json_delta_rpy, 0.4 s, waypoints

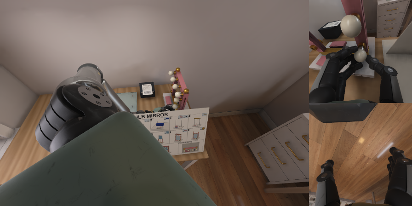R 92 -351 411, 0 -12 -99, 100 4 -1, 126, tips 0 -79 143, 23 77 145, 0 78 144, -23 78 145. L 479 310 831, 87 -30 -38, -42 -86 -28, 24, tips 0 21 144, 23 -15 147, 0 -21 147, -23 0 143. Base. Head 49 53. Camera 101 57 1527, 40 45 -80, 75 -66 0

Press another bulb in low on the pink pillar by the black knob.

{"right": {"position": {"x": 0.1, "y": 0.2, "z": 0.1}, "thumb": {"thumb_x": 0.0, "thumb_y": -0.6, "thumb_z": -0.8}, "index": {"index_x": 0.0, "index_y": -0.1, "index_z": 0.3}, "middle": {"middle_x": 0.0, "middle_y": 0.1, "middle_z": -0.1}, "ring": {"ring_x": 0.0, "ring_y": -0.1, "ring_z": 0.1}}, "left": {"position": {"x": 5.6, "y": -4.1, "z": 0.2}, "grip": 0.07, "thumb": {"thumb_x": 0.0, "thumb_y": -13.1, "thumb_z": -5.0}, "index": {"index_x": 0.0, "index_y": 11.7, "index_z": -4.8}, "middle": {"middle_x": 0.0, "middle_y": 11.7, "middle_z": -3.8}, "ring": {"ring_x": 0.0, "ring_y": 0.1, "ring_z": 0.0}}, "base": {"forward": 0.0, "left": 0.1, "turn_left": 0.0}, "head": {"pan": -0.1, "tilt": 0.0}}
